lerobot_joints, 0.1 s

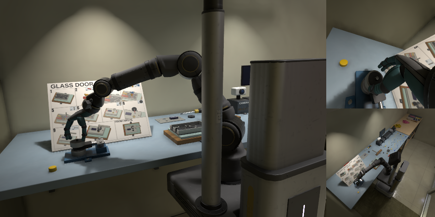R joints -38 23 25 87 -15 33 26, 329 477 78, -15 15 -98, 70 71 0, 53, tips 13 6 105, 20 72 106, 6 72 106. Torso joints 423. Base. Camera -505 493 339, 89 -40 -21, -41 -91 -4
{"j1.pos": -37.8, "j2.pos": 23.1, "j3.pos": 25.4, "j4.pos": 87.3, "j5.pos": -14.6, "j6.pos": 33.3, "j7.pos": 26.2, "grip.pos": 66, "thumb_x.pos": 13.1, "thumb_y.pos": 6.2, "thumb_z.pos": 104.5, "index_x.pos": 20.3, "index_y.pos": 72.2, "index_z.pos": 105.6, "middle_x.pos": 5.5, "middle_y.pos": 72.2, "middle_z.pos": 105.6, "t1.pos": 423.0, "forward.pos": 0.0, "left.pos": 0.0, "turn_left.pos": 0.0}

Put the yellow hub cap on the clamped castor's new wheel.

{"j1.pos": -49.4, "j2.pos": 26.9, "j3.pos": 22.2, "j4.pos": 76.3, "j5.pos": -24.0, "j6.pos": 43.0, "j7.pos": 33.4, "grip.pos": 62, "thumb_x.pos": 13.0, "thumb_y.pos": 8.5, "thumb_z.pos": 104.5, "index_x.pos": 20.3, "index_y.pos": 71.5, "index_z.pos": 105.6, "middle_x.pos": 5.6, "middle_y.pos": 71.5, "middle_z.pos": 105.8, "t1.pos": 423.0, "forward.pos": -0.1, "left.pos": -0.1, "turn_left.pos": 0.0}
